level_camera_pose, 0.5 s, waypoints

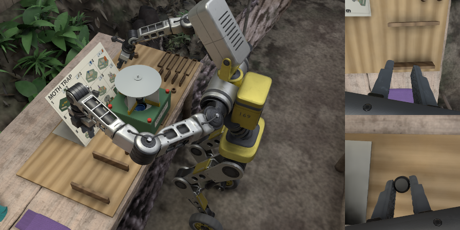R -249 1203 1379, -40 91 6, 14 -1 99, 23. L -289 1005 762, 0 100 0, 79 0 -62, 29. Base. Camera 1289, 2 76 65, 100 -3 0
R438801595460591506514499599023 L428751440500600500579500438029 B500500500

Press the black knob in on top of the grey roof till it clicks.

R447762572460591506514500599000
